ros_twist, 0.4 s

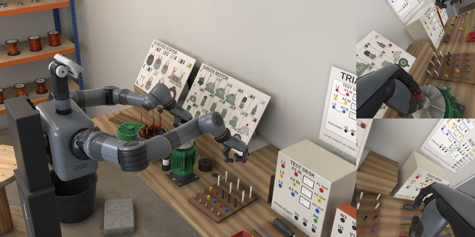R 564 -475 293, -1 -1 -100, 88 -47 0, 6, tips 17 31 108, 25 62 109, 6 44 75, -13 40 66. L 551 -110 251, -1 0 -100, -84 55 0, 9, tips 17 -32 124, 24 -57 125, 6 -59 125, -14 -43 56. Base. Camera -402 -1595 1292, 46 74 -48, 85 -53 0

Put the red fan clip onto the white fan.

right_twist: {linear: {x: 0.000, y: 0.000, z: 0.000}, angular: {x: 0.00, y: 0.00, z: 0.00}}
right_gripper: {position: 0.006}
right_thumb: {thumb_x: 0.000, thumb_y: 0.000, thumb_z: 0.000}
right_index: {index_x: 0.000, index_y: 0.000, index_z: 0.000}
right_middle: {middle_x: 0.000, middle_y: 0.000, middle_z: 0.000}
right_ring: {ring_x: 0.000, ring_y: 0.000, ring_z: 0.000}
left_twist: {linear: {x: -0.001, y: 0.000, z: -0.021}, angular: {x: 0.00, y: 0.00, z: 0.00}}
left_gripper: {position: 0.000}
left_thumb: {thumb_x: 0.000, thumb_y: 0.000, thumb_z: 0.000}
left_index: {index_x: 0.000, index_y: 0.000, index_z: 0.000}
left_middle: {middle_x: 0.000, middle_y: 0.000, middle_z: 0.000}
left_ring: {ring_x: 0.000, ring_y: 0.000, ring_z: 0.000}
cmd_vel: {linear: {x: 0.000, y: 0.000}, angular: {z: 0.000}}
